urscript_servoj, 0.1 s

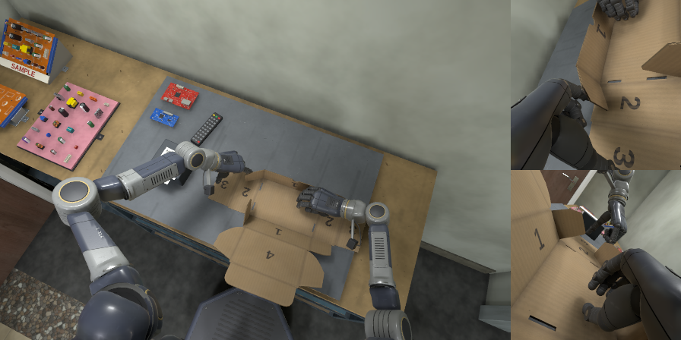R joints 30 48 -62 49 111 -74 -94, 533 -48 897, 0 51 -86, 1 86 51, 19, tips 15 31 124, 21 65 125, 4 65 125, -12 65 122, -28 67 109. L joints 52 81 -109 78 110 -37 -40, 544 208 912, 0 0 -100, -61 80 0, 72, tips 15 12 123, 15 -106 123, 7 -44 74, -10 -40 66, -21 -39 60. Torso joints 644. Base. Camera 196 -1 1949, 35 14 -93, 37 -93 0
servoj([0.5183, 0.8353, -1.0853, 0.8600, 1.9397, -1.2850, -1.6457]) # right
rq_move(205) # right
set_thumb([0.015, 0.031, 0.124]) # right
set_index([0.021, 0.065, 0.125]) # right
set_middle([0.004, 0.065, 0.125]) # right
set_ring([-0.012, 0.065, 0.122]) # right
set_little([-0.028, 0.067, 0.109]) # right
servoj([0.9122, 1.4148, -1.9108, 1.3584, 1.9117, -0.6504, -0.7016]) # left
rq_move(63) # left
set_thumb([0.015, 0.012, 0.123]) # left
set_index([0.015, -0.106, 0.123]) # left
set_middle([0.007, -0.044, 0.074]) # left
set_ring([-0.010, -0.040, 0.066]) # left
set_little([-0.021, -0.039, 0.060]) # left
set_torso([0.644])
set_base([0.000, 0.000, 0.0000])

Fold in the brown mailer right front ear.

servoj([0.5061, 0.8289, -1.0842, 0.8270, 1.9370, -1.2836, -1.6714]) # right
rq_move(127) # right
set_thumb([0.012, 0.002, 0.125]) # right
set_middle([0.004, 0.065, 0.126]) # right
set_ring([-0.012, 0.066, 0.122]) # right
servoj([0.8952, 1.3906, -1.8523, 1.3512, 1.9489, -0.7662, -0.8605]) # left
set_thumb([0.015, 0.013, 0.123]) # left
set_middle([0.007, -0.043, 0.075]) # left
